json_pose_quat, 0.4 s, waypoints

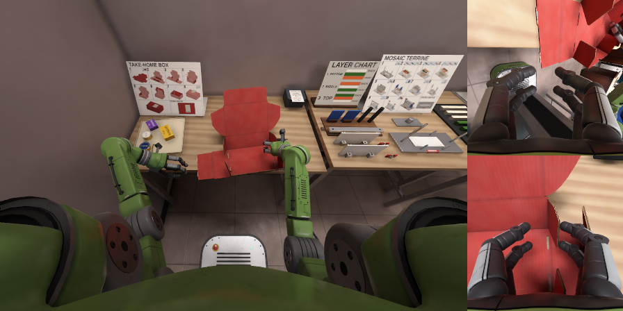R 587 -201 71, 74 10 -67, 13 -99 0, 46, tips 19 -31 147, 18 31 147, -18 31 147, -18 -31 146. L 426 238 84, 4 -67 -74, 5 -74 67, 30, tips 18 23 147, 18 -23 146, -18 -23 146, -18 23 147. Base. Head 0 57. Camera 102 1 720, 54 0 -84, 0 -100 0
{"right": {"position": [0.587, -0.201, 0.071], "rotation": [0.027, -0.911, -0.061, -0.406], "gripper": 0.046, "thumb": [0.019, -0.031, 0.147], "index": [0.018, 0.031, 0.147], "middle": [-0.018, 0.031, 0.147], "ring": [-0.018, -0.031, 0.146]}, "left": {"position": [0.426, 0.238, 0.084], "rotation": [0.358, 0.933, 0.029, 0.011], "gripper": 0.030, "thumb": [0.018, 0.023, 0.147], "index": [0.018, -0.023, 0.146], "middle": [-0.018, -0.023, 0.146], "ring": [-0.018, 0.023, 0.147]}, "base": [0.000, 0.000, 0.000], "head": [0.001, 1.002]}

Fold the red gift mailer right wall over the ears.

{"right": {"position": [0.589, -0.198, 0.049], "rotation": [0.030, -0.894, -0.060, -0.442], "gripper": 0.047, "middle": [-0.018, 0.032, 0.147], "ring": [-0.018, -0.032, 0.146]}, "left": {"thumb": [0.018, 0.022, 0.146], "ring": [-0.018, 0.023, 0.146]}, "base": [0.000, 0.000, 0.001]}
